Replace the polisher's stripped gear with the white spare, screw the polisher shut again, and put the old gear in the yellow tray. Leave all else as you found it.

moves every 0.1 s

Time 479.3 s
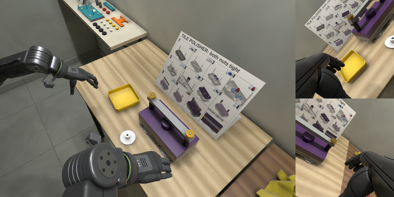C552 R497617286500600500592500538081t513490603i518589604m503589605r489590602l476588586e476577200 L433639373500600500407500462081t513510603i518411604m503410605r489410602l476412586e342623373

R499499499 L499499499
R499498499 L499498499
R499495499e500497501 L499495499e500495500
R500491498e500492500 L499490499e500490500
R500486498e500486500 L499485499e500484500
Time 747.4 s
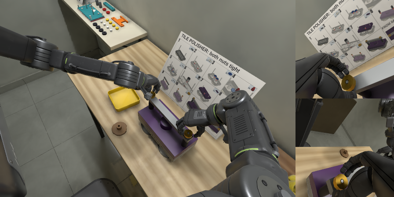C552 R533637322497600498406497533036t513515605i520564605m506563606r492534555l482533550e529566257 L502638365504600503435505424035t513485604i520437605m505437605r492466556l482468549e412590367

Rt499504500i500497500m500497500 Lt500498500i500502500m501503500
R499501499501501498500t499506500i500495500m500494500 L501500500499500502500t500495500i500504500m501505500
R499501499502501496500i500495500 L501500499497500504500i500504500m500505500
Rt500502500i500499500m500499500 L501500499t500496500i500504500m500504500
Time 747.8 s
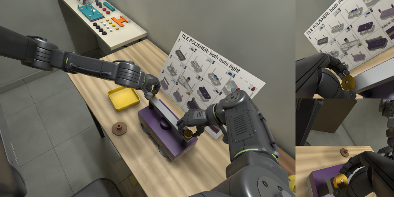C552 R533638323498600498406499533028t512519605i520559605m506559606r492534555l482533550e529566256 L503638366502600502436503424028t513481604i519440605m506441605r492466556l482468550e412590367

R499500498502503498500t501516496i499492498m499493497r500500499l500500499 L500500499498503502500t500496499m500502499
R499500499501521499500t503531487i498485495m499485493r500500497l501500498 L500500499499522501500t502477493i499511497m500511496r500500498l500499499
R499500499501541499500t505539480i498480493m499480491e508500460 L499500499500543501500t504465484i498517494m499517492l501500498
R499499499501558499500t505535483i498482494m500482493l501500498 L499499499500560500500t504465484i498517494m499517492r500500497
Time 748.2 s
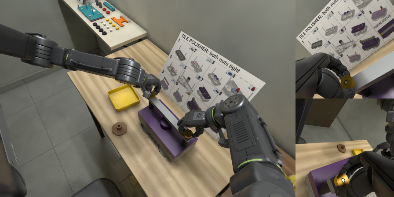C552 R533638322501600499413501549021t512523604i521557605m505557604r492534553l482533549e531566250 L503638365500600500423500436022t513478604i519443605m505443604r492466554l482467549e411588370

R498499499501566500500t504533484r500500498l501500498 L499499499500568500500t505464482i498517494m499518492l501500498
R499499499502566500500t504528488i496486496m500486495r500500498 L499499499499568499500t505464482m500519492r500500498l500500498
R498499499502563501500t504520493i497490498m499489497r500500498l500500498 L499499500499565499500t504467484i498516495m500517493r500500498l500500498
R498499499503561501500t504514496i497493499m499492498r500500498l500500498 L499499501499562499500t503473489i499513496m501514495r500500498l500500498
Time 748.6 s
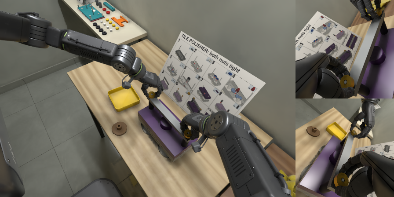C552 R533638322502600497465503594022t512523604i521557605m506558605r492534551l483533546e533564235 L502638365499600500400499505021t512477604i519443605m504443605r492466552l483467546e409576382

R497499500503560501500t502510498i498494499m499494499r500500498 L500499501499561499500t503479492i499509497m501511496r500500498
R497499500503561501500t501506499i498496499m500496499r500500498l500500498 L501499501499563499500t502487497i500506499m502507498r499500498l500500498
R499499500503565499500t502504499i499497499m500497499r500501498l500501499 L501498500499566499500t501492498i499503499m501505499r499500498l500499498
R500499500502569498500t503503499i499498499m500497499r500501499 L500498499499570499500t499492498m501504499r500499498
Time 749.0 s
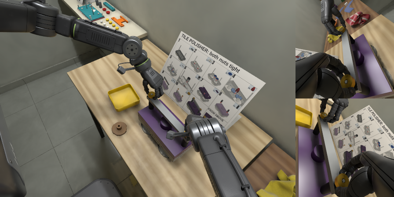C552 R533638322499600498529502596024t511522604i520557605m505559606r492534549l482533544e529571229 L503638366499600502425498566023t514478604i520442605m505443605r492466549l482467544e417569384

R501499500502572498500r500501501 L499499498498572499500m500504499e561496480
R501498500502565498500t503508498i499496499m500494498l500500501 L500498497498565499500t499488497i499506499m500507498r500499499l500499500e562490480
R501498499501545498500t503516496i499492498m500490497 L500498498498545500500t500478493i499511498m500511496r499499499
R501499498500525498500t504527490i499487496m500486494r499500500 L499498498499525500500t502467485i498516495m500516493
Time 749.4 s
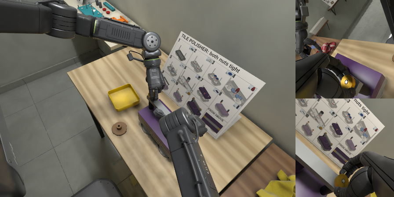C552 R533638323499600500583501556024t513521604i520557605m505558605r492535550l482534545e520583233 L503638366501600500484500599023t514478604i520443605m505443605r492465548l482466543e434568379

Rt504531487i498485496m500484494r499501499l500501499 L499498498t502468486r500499499
Rt503529488i498486496m500486494r500501498 Lt501469487i498516495m499516494r500499499l500499499
Rt503526490i498488496m499488495 Lt500473490i498514496m499514495
R500499499t502521493i498490497m499490496l500501499 Lt499480494i499510498m500510497
